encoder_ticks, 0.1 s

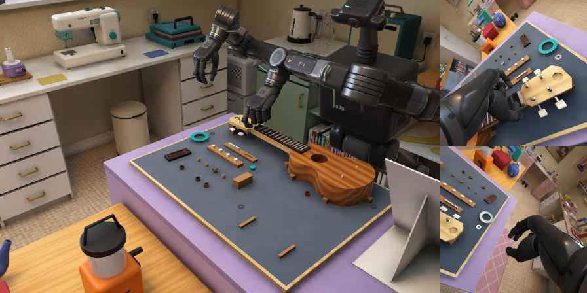R joints 125 81 -76 114 -91 92 -148, 424 -386 178, 0 0 -100, 100 0 0, 20, tips 15 29 125, 24 64 126, 6 64 125, -10 40 66, -21 39 60. L joints 124 -5 -91 96 78 -93 101, 417 -137 85, -3 2 -100, -100 -1 3, 22, tips 16 -22 107, 17 -73 109, 6 -45 63, -10 -43 56, -22 -41 51. Torso joints 165. Base. Camera 1246 668 686, -55 -66 -51, -77 64 -1
3467,2973,1178,3349,1009,3091,369,20,15,29,125,24,64,126,6,64,125,-10,40,66,-21,39,60,3453,1996,1014,3142,2941,995,3193,22,16,-22,107,17,-73,109,6,-45,63,-10,-43,56,-22,-41,51,165,0,0,2048

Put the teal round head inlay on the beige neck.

3466,2973,1178,3349,1008,3090,370,20,15,29,125,24,64,126,6,64,125,-10,40,66,-21,39,59,3444,2070,990,3151,2916,1036,3139,16,17,-27,107,17,-67,108,6,-44,74,-10,-40,66,-21,-39,59,165,0,0,2048
